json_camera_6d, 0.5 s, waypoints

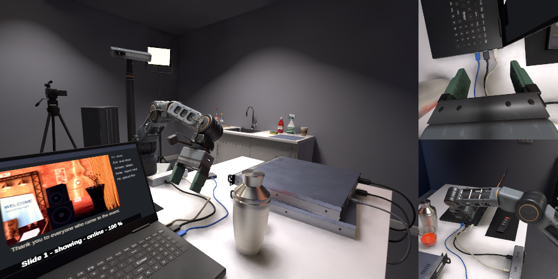R -71 130 597, -38 88 -28, -75 -12 65, 80. Camera 1293, 3 -98 -18
{"arm": {"position": [-0.071, 0.130, 0.597], "rotation": [-0.536, -0.457, -0.709, -0.754, -0.118, 0.646], "gripper": 0.080}}

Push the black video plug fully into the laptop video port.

{"arm": {"position": [-0.069, 0.122, 0.599], "rotation": [-0.536, -0.457, -0.710, -0.753, -0.122, 0.647], "gripper": 0.094}}
